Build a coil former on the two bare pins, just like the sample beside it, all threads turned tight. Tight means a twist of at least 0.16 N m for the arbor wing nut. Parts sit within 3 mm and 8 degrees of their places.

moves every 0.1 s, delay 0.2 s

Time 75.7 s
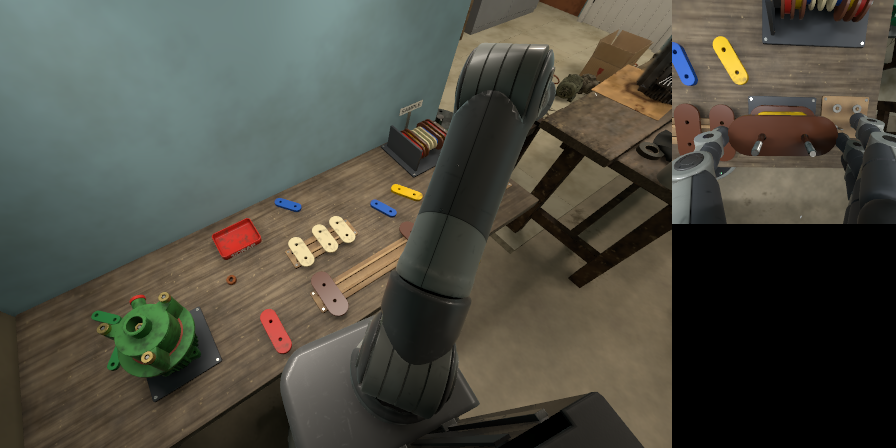C555 R607673421494599514586498552140t500416676i530594676m500580678r470595676e555558345 E477555

R501514498510500506500
R501515498510499506500
R500517498509500506500
R501522499507500504500
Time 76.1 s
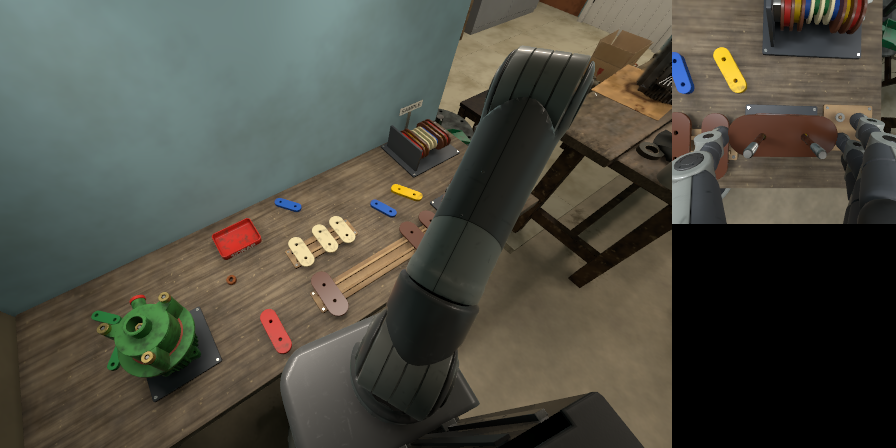C555 R607680420484594530586498552140t500416676i530594676m500580678r470595676e564558340 E477555

R500526499504500503500
R500522500
R500515500
R499507500
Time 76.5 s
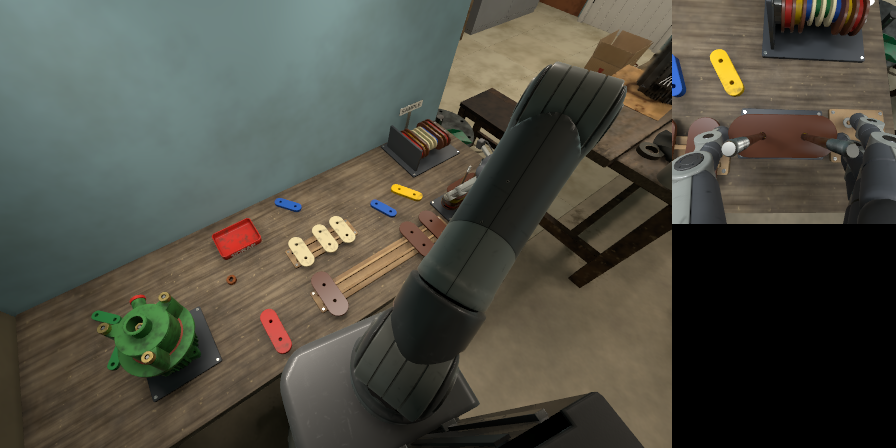C555 R607690420478589540586498552140t500416676i530594676m500580678r470595676e574562337 E477555

hold
R500500500
hold
Rt500506502m500488503
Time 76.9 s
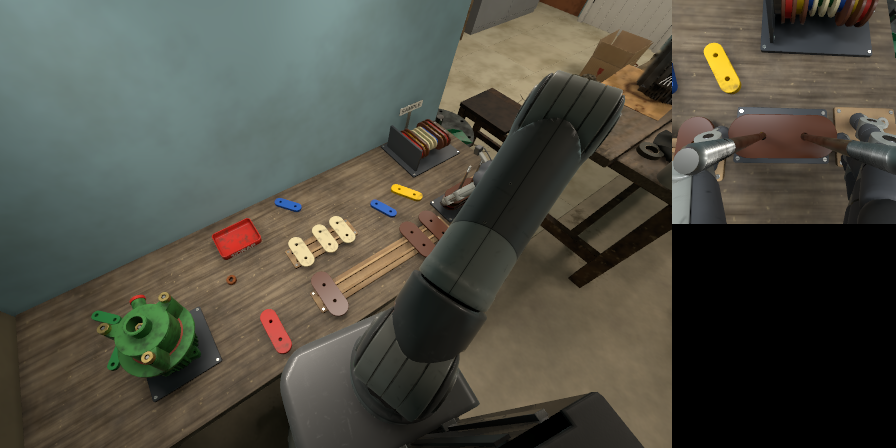C555 R607694420478589540586498552140t500416676i530594676m500580678r470595676e575565338 E477555

R500500500t500502501m500496501
Rt500499500m500501500
R500497500t500498500m500503500
R500493500t500497500m500504500
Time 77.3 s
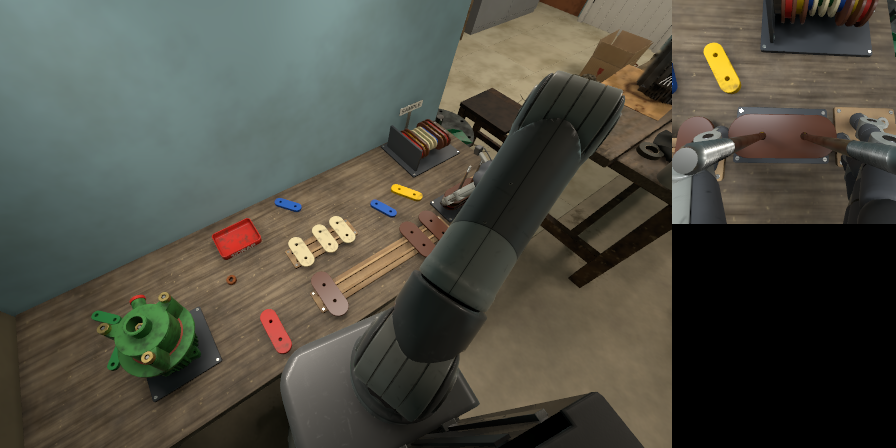C555 R607694420478589540586498552141t500415676i530594676m500580679r470595676e575565338 E477555

R500487500t500496501m500504500
R499485500t500495500i500514493m500507500r500514493
R499490500i500517491r500517491
Ri500521488r500517490
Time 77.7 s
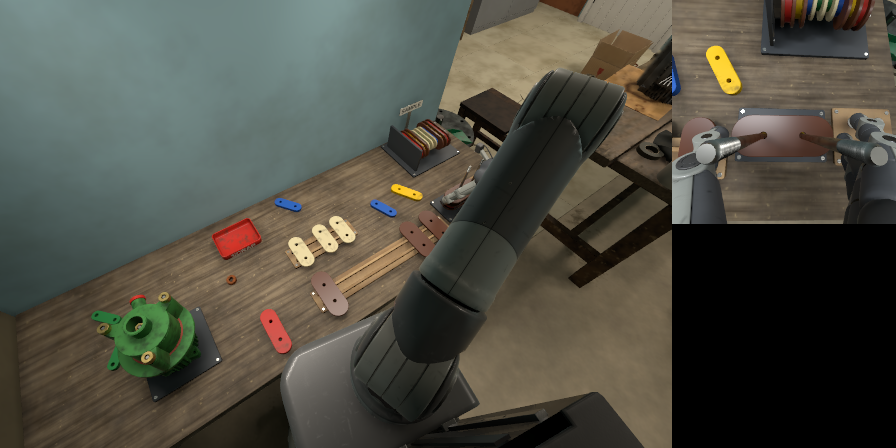C555 R607691420478589540586498552149t500412676i530594676m500584678r470595676e574563338 E477555

R501500499i500518488r500516489
Ri500513490r500514490
Ri500508493r500510492
Rr500505496
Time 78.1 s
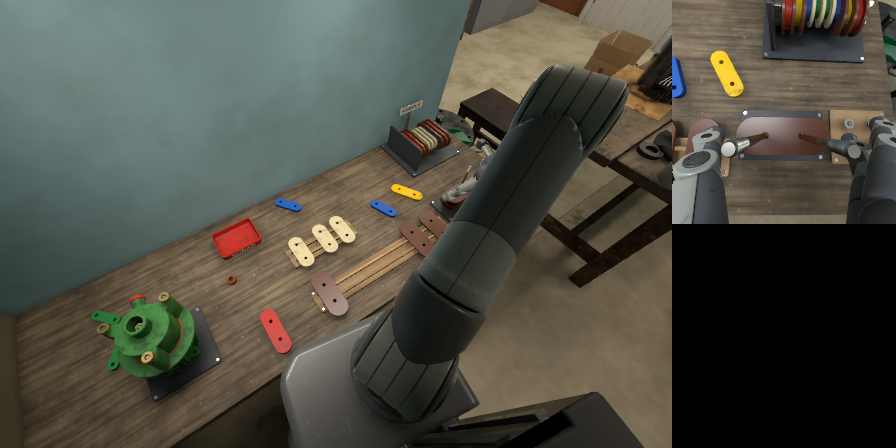C555 R607689420478589540586498552152t500408676i530616664m500590678r470614666e573562337 E477555

R500494501499500500500t500508500i500503497m500492500r500502498
R500483501497500500500t500511500m500488500
R499476501493500498500t500511499i500501499
R498475502488500493500t500509499m500490499
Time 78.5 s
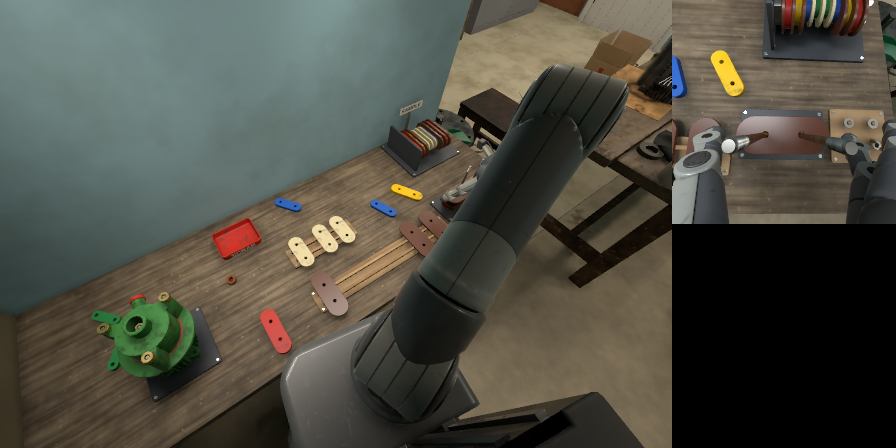C555 R607688420478589540586498552152t500408676i530623658m500590678r470622660e573561337 E477555

R497477503484500490500t500507499m500490499
R497476504482499490500t500507500m500489500
R498472503482499489500t500507500m500495500
R499467503483500489500t500507500m500495500
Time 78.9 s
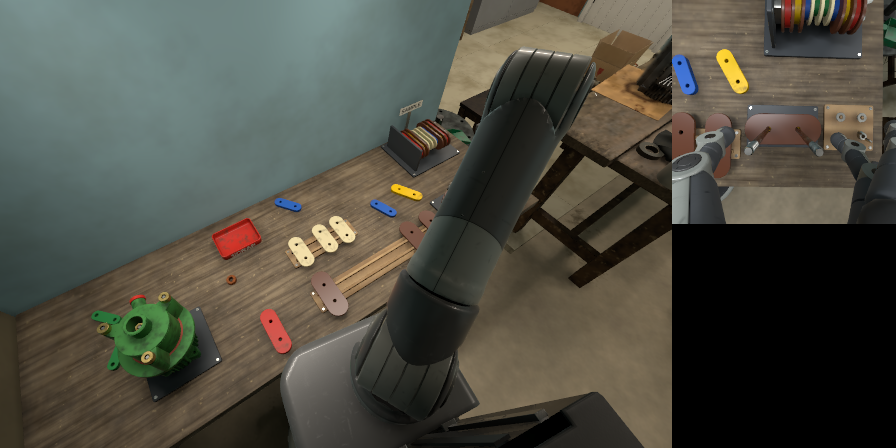C555 R607677420485596524586500551127t500422676i530624657m500573678r470622660e561558342 E477555

R490462502488502492500t500507500m500496500
R476462500495504497500t500499500i500499501m500494500
R461470497500506500500t500508501i500495504m500479500r500499500
R446486496503509501500t500502500i500501500m500499500r500503497
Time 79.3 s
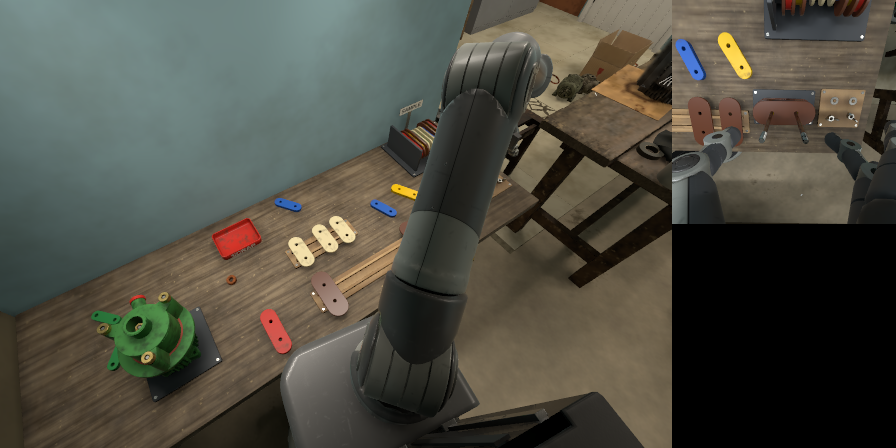C555 R605663421499600502586500551112t500430676i530625657m500566678r470622660e549558347 E477555

R438497497503511502500i500501499m500502500
R437500497503511502500t500501499m500510500r500503497
R438500497504511502500r500503497
R437500496504511502500r500503497
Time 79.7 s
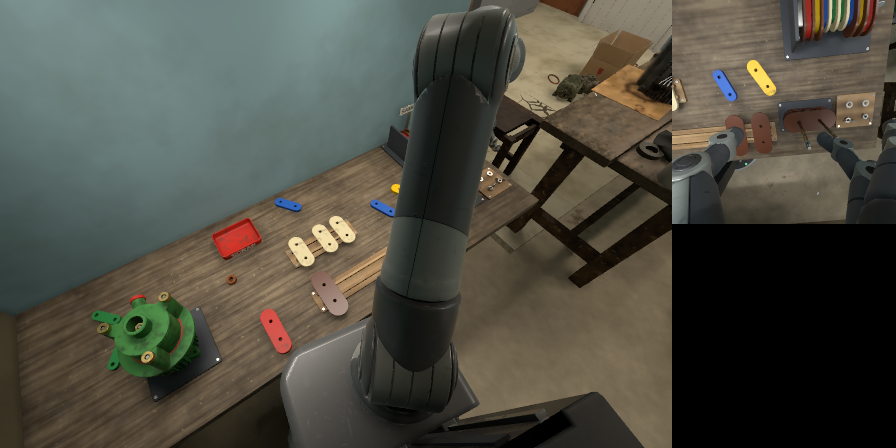C555 R583655420498600506592499538102t500433677i530624657m500559678r470620661e535546341 E477555

R437500496504511501500r500506495
R437500497504511501500
R437501497504511501500r500505496
R438503496504511501500r500503497
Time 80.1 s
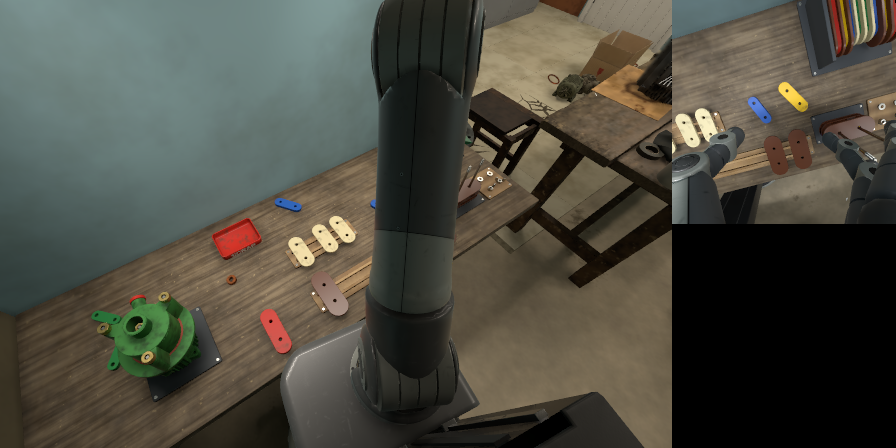C555 R555655419498599513598499522106t500434676i530624657m500563678r470619662e521538332 E477555

R438507497504511501500
R439513497504511500500
R441519497504510500500
R443526497504510500500
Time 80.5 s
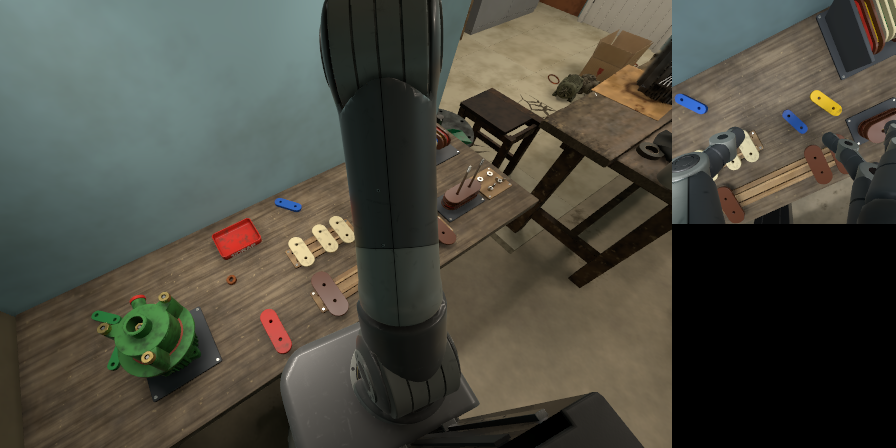C555 R527657418500598519600499504105t500434676i530624657m500563678r470624658e508535325 E477555

R446531497504510500500
R447534497504509500500
R448536497504509500500
R448536497504509499500
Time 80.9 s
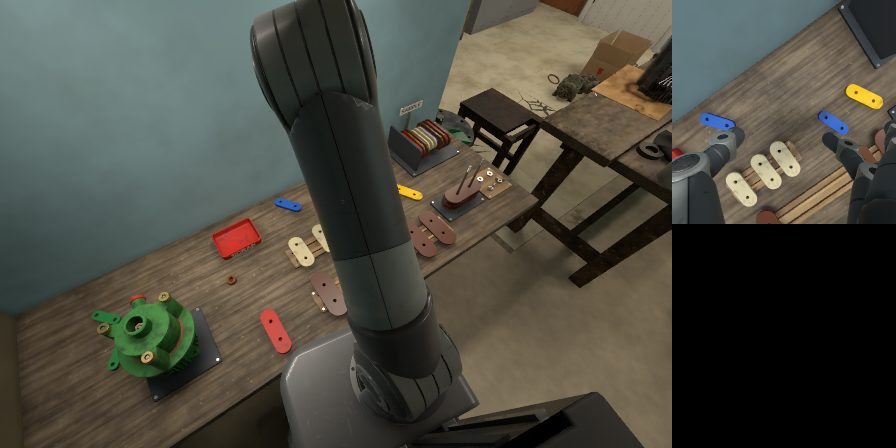C555 R502668417504597525599499488105t500434676i530624657m500563678r470625657e492539324 E477555

R450534498503509499500
R454531498503508499500
R461527498503506500500
R468522498503505500500
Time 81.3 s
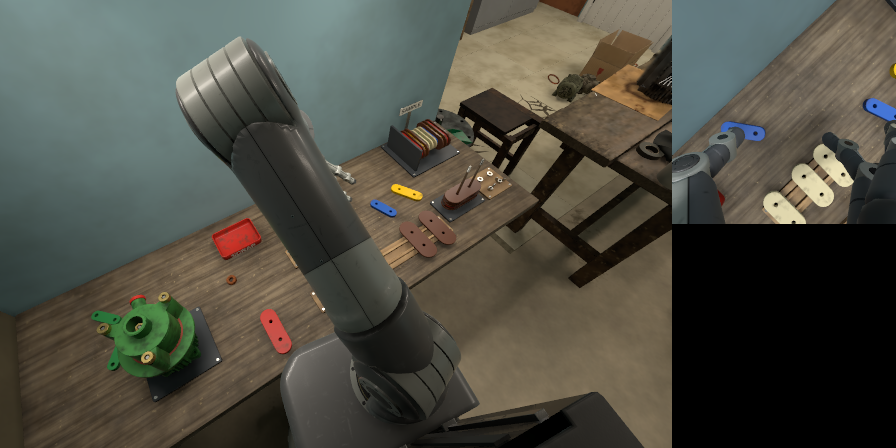C555 R481682417508596528597499476105t500434676i530624657m500563678r470625657e472551324 E477555

R476517498502504499500
R483511499502503500500
R490506500
hold
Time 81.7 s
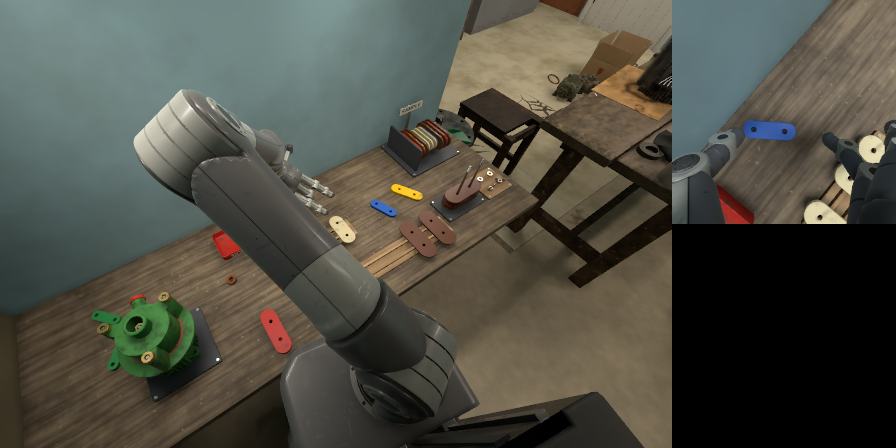C555 R464694416513594531594498465105t500434676i530624657m500563678r470625657e458562322 E477555

R500500500500500500500
hold
hold
hold
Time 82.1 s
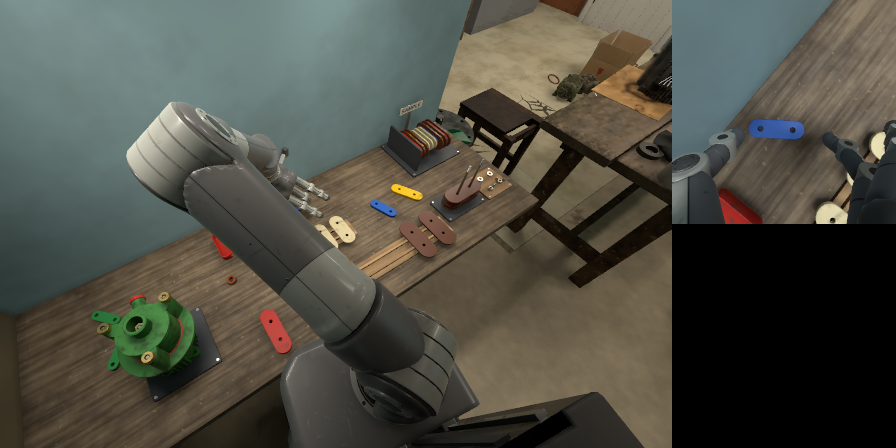C555 R461696416513594532593499464105t500434676i530624657m500563678r470625657e456564321 E477555

R498508503t500499500m500501500
R495516506
R496520506
R498519504
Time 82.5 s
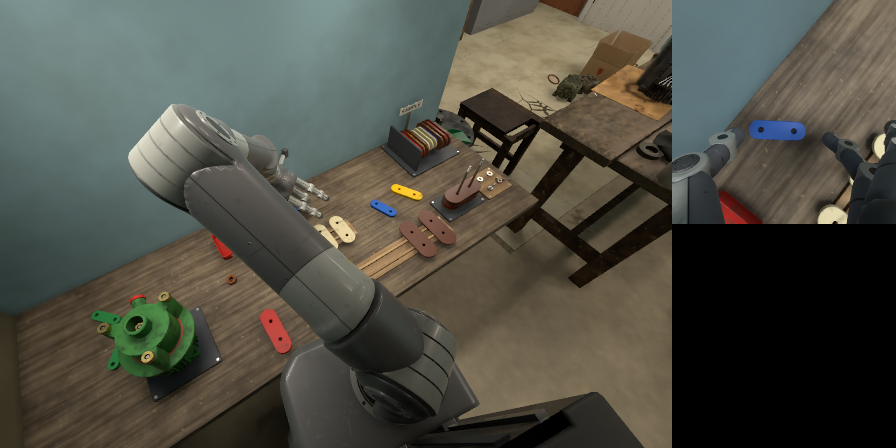C555 R461698417513594532593499464106t500434676i530624657m500564678r470625657e455566322 E477555

R500516502500500500500e499511509
R500513500e500507507
R500507500e500503503
Rt500499500e499503501
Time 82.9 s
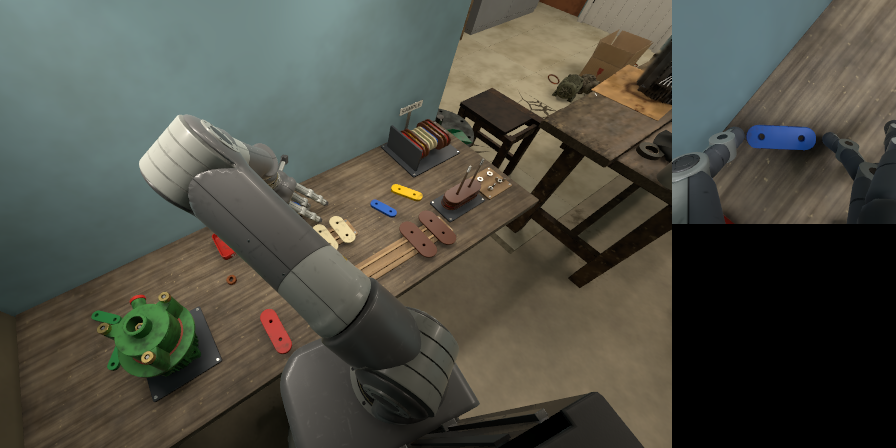C555 R460706419514594531593499464107t500434676i530624657m500564678r470625657e454572326 E477555

hold
Rm500501500
Rt500504500m500496500
Rt500505500m500495500
hold
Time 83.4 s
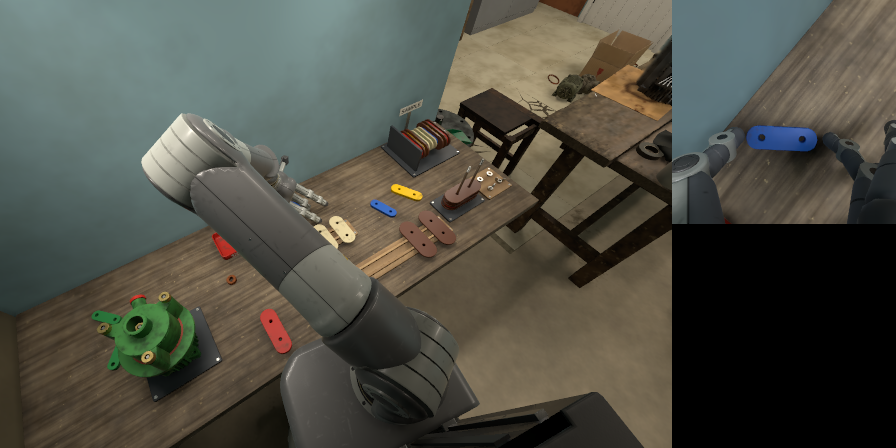C555 R460706419513594532593500464106t500435675i530624657m500564678r470625657e454572327 E477555

Rm500494500
hold
Rm500494500
Rt500500501m500493501
hold
Rm500493501
Rt500501500
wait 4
Rt500505500i500499501r500499501
Rt500508500i500496504m500489500r500494505
R500502499t500511501i500493506m500485500r500493506
R501493499t500511501i500492506m500485500r500492506
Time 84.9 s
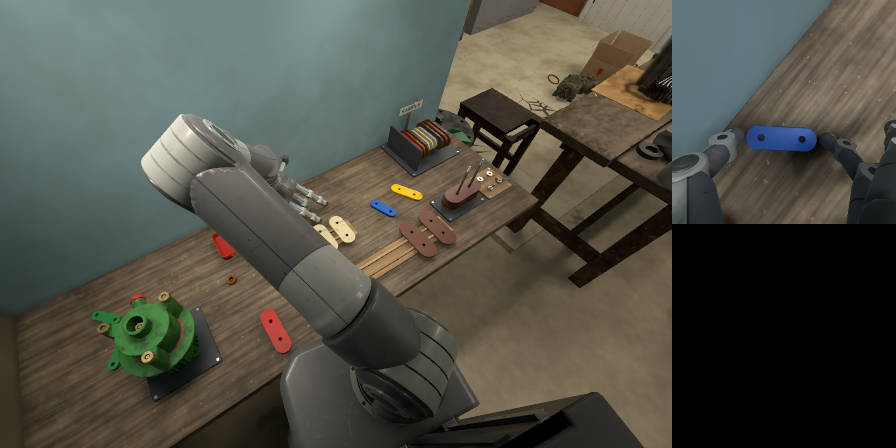C555 R460706419513594532593499464102t500434675i530624657m500560678r470625657e454572327 E477555

R504482500t500512501i500492506m500487500r500492506
R517468500500497500500i500492506r500492506
R532462499500494500500i500492505m500487499r500492505
R544461499500492500500t500510499i500492505m500491499r500492505
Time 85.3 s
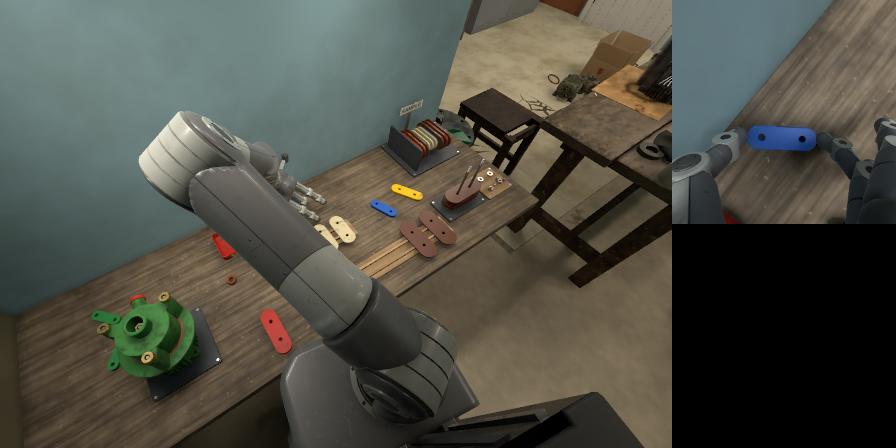C555 R461702419513594532593499464093t500438676i530616663m500554678r470616664e455569325 E477555

R551463499499491500500t500501499i500513490m500500495r500513490
R543471499499493500500t500504498m500500492r500516488
R521486500t500505494m500501492
Rm500498492
